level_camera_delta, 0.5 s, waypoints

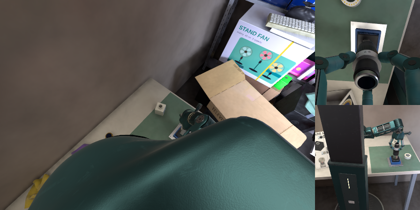R 155 757 255, 0 100 0, 41 0 -91, 44, tips 0 -32 152, 26 15 152, -26 15 152. Base. Camera 915, 0 89 46, 100 0 0

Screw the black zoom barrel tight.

R500499500500591500505t500498500i502501500m498501500
